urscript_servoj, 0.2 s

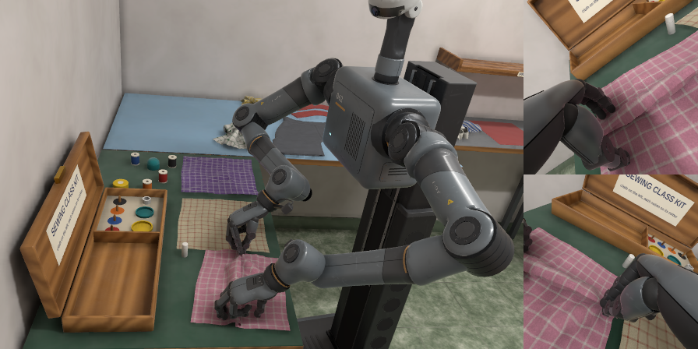R joints 46 32 -91 121 6 -92 121, 398 54 848, 4 20 -98, 97 -23 -1, 0, tips 14 41 124, 23 47 124, 6 51 125, -14 43 56. L joints 20 86 -70 125 2 -31 86, 443 245 817, 1 -9 -100, -98 20 -2, 61, tips 17 -8 124, 27 -85 125, 6 -85 124, -13 -40 67. Torso joints 684. Camera 715 984 1625, -31 -82 -48, -95 29 12
servoj([0.8037, 0.5595, -1.5898, 2.1175, 0.0979, -1.6001, 2.1191]) # right
rq_move(255) # right
set_thumb([0.014, 0.041, 0.124]) # right
set_index([0.023, 0.047, 0.124]) # right
set_middle([0.006, 0.051, 0.125]) # right
set_ring([-0.014, 0.043, 0.056]) # right
servoj([0.3434, 1.4969, -1.2154, 2.1814, 0.0419, -0.5362, 1.4962]) # left
rq_move(94) # left
set_thumb([0.017, -0.008, 0.124]) # left
set_index([0.027, -0.085, 0.125]) # left
set_middle([0.006, -0.085, 0.124]) # left
set_ring([-0.013, -0.040, 0.067]) # left
set_torso([0.684])

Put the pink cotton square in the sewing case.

set_thumb([0.019, 0.065, 0.115]) # right
set_index([0.023, 0.037, 0.119]) # right
set_middle([0.006, 0.042, 0.119]) # right
set_ring([-0.013, 0.043, 0.056]) # right
servoj([0.3381, 1.4915, -1.2147, 2.1764, 0.0349, -0.5353, 1.4986]) # left
rq_move(96) # left
set_middle([0.006, -0.086, 0.124]) # left
